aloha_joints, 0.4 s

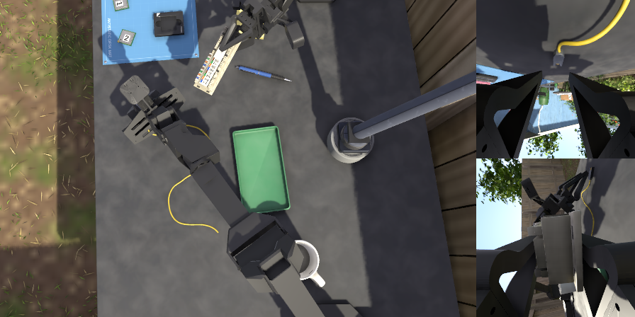R joints 61 -8 156 -160 50 77, 286 -173 964, 69 70 -16, -9 -14 -99, 26. L joints 54 52 57 -13 24 16, 492 -91 856, 51 -55 -66, 73 68 0, 32. Camera 258 243 1836, 0 -20 -98, -100 0 0
[0.941, 0.902, 0.994, -0.229, 0.416, 0.285, 0.48, 1.062, -0.136, 2.726, -2.797, 0.879, 1.351, 0.39]

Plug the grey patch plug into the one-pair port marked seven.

[0.943, 0.948, 0.969, -0.221, 0.389, 0.271, 0.48, 1.062, -0.136, 2.726, -2.797, 0.879, 1.351, 0.24]
